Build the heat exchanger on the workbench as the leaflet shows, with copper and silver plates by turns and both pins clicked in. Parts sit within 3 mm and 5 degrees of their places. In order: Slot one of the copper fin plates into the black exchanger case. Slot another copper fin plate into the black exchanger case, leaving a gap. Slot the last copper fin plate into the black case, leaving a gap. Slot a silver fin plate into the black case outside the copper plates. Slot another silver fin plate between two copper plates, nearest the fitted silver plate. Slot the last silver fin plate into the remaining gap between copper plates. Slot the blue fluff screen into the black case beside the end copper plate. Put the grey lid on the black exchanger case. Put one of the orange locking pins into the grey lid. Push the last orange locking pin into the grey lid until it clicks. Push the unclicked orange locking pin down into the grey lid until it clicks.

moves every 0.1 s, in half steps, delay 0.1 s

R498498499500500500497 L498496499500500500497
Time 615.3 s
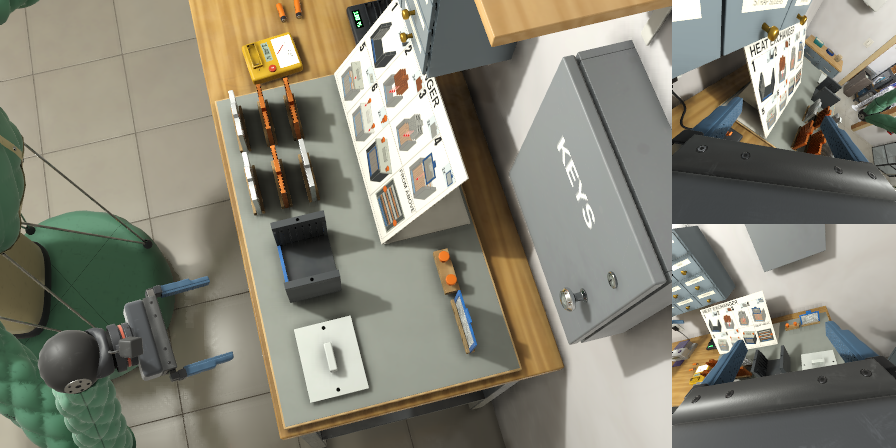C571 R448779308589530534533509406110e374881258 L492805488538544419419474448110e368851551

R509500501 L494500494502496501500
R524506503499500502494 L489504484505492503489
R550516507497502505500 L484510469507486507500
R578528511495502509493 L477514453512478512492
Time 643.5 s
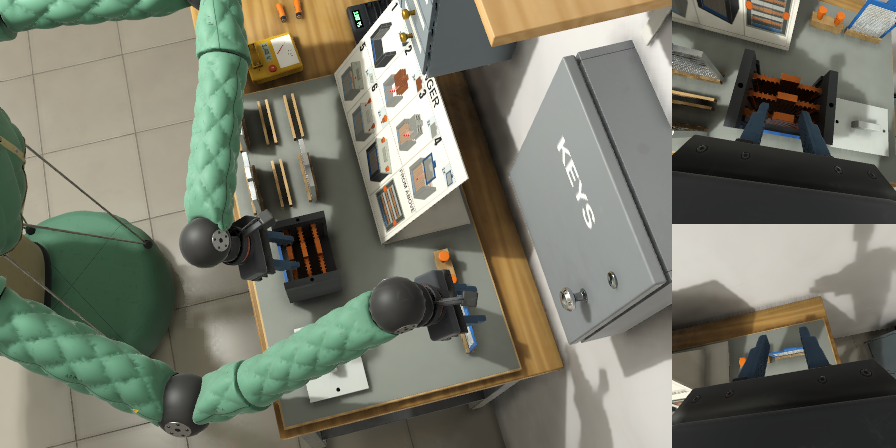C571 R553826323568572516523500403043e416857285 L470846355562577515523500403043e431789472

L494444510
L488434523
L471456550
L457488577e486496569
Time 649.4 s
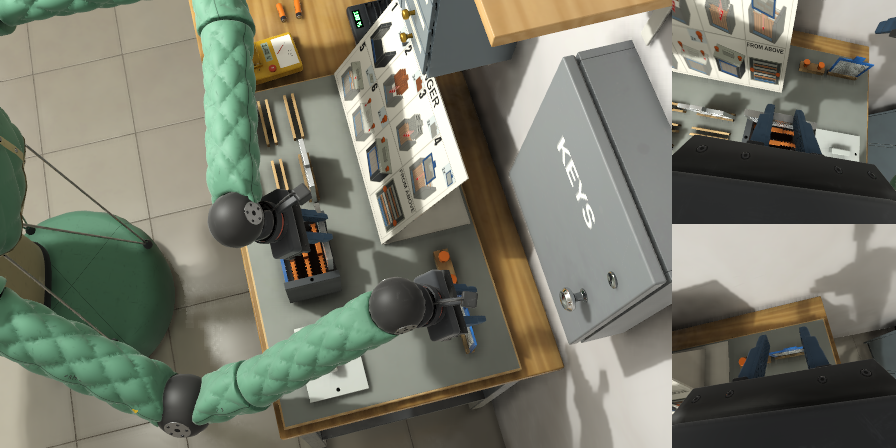C571 R553826323568572516523500403043e415857285 L487818358561576520523507403027e430772471

L496516502494500499500
L494520510489502498500
L494528513489502498500
L496538510494500499500
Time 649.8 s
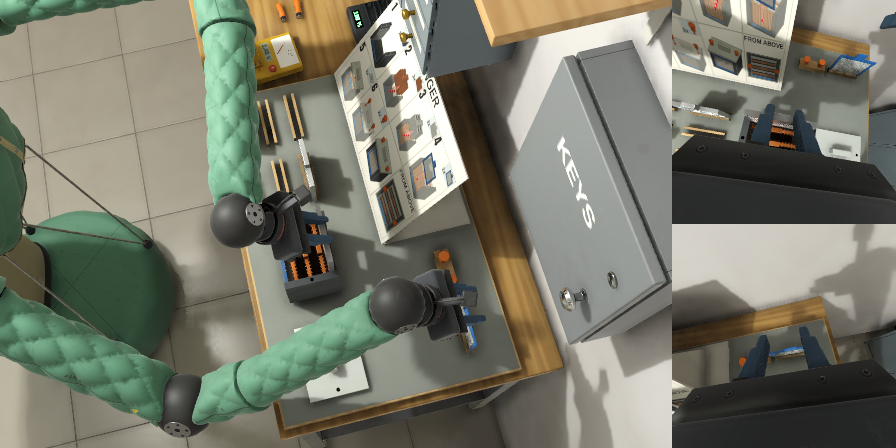C571 R553826323568572516523500403043e415857285 L487823358562577517523503403027e430774473

L497556505
L496570502
L496574502
L498564503
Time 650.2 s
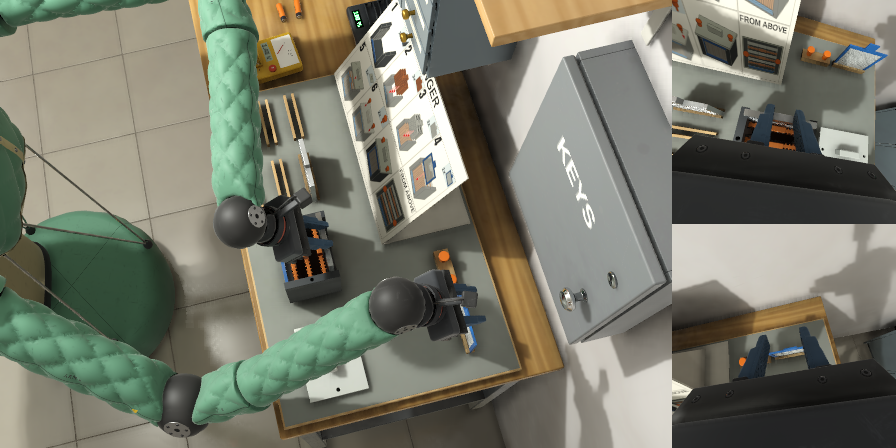C571 R553826323568572516523500403043e415857285 L487835359562577515523500403027e431782475

L498544503
L498522503
hold
hold
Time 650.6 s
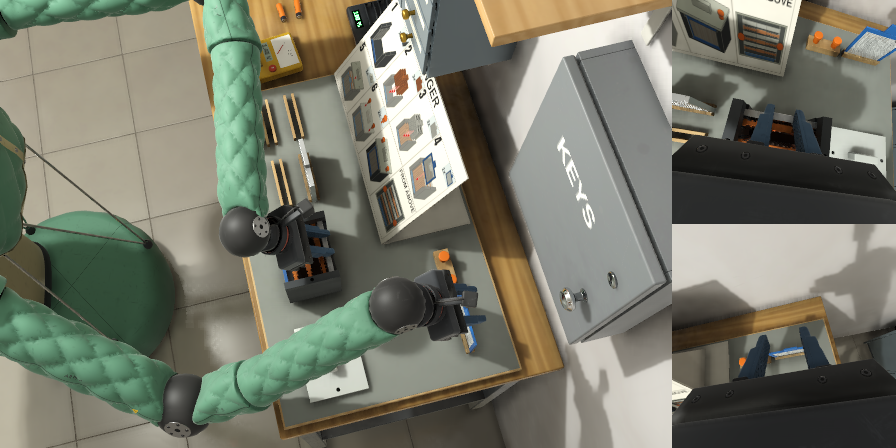C571 R553826323568572516523500403043e415857285 L487845359563577515523500403027e431788475

hold
L498496503500500500515
hold
hold
L497494501
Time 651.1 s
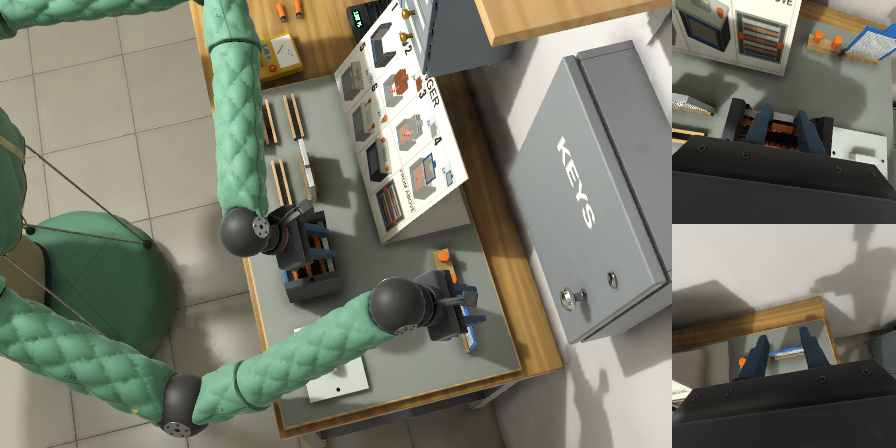C571 R553826323568572516523500403043e415857285 L487845359563577515523500403042e431788475

L496482500
Re505498508 L496466502e500486496
L495442516e499472506
L492428532
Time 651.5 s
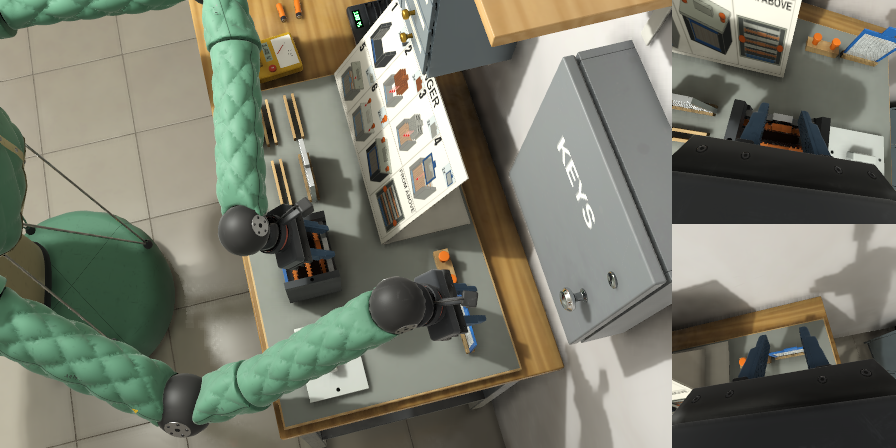C571 R553826323568572516523500403043e415857285 L487842359563577515523500403042e431786475

L484442561
L479464583501500498500
L476486596
L475498597499498497500e475502583
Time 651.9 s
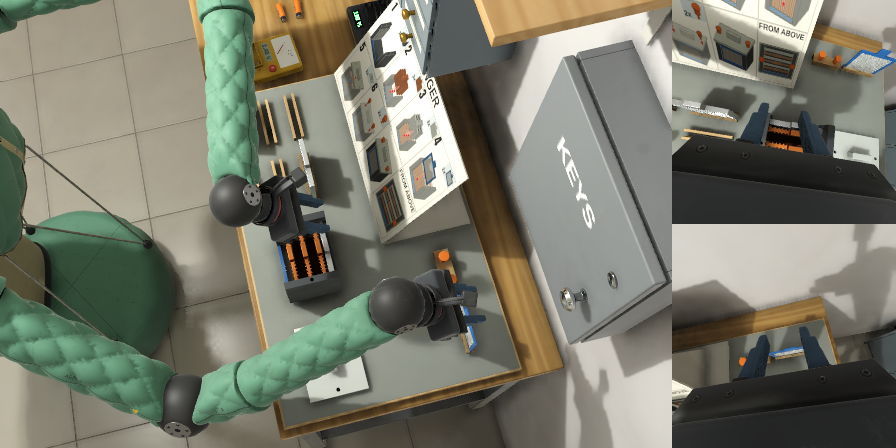C571 R553826323568572516523500403043e416857285 L484831373563576515522500403042e427779492

L476510596
L477516594
L478522592501500498500
L480524586
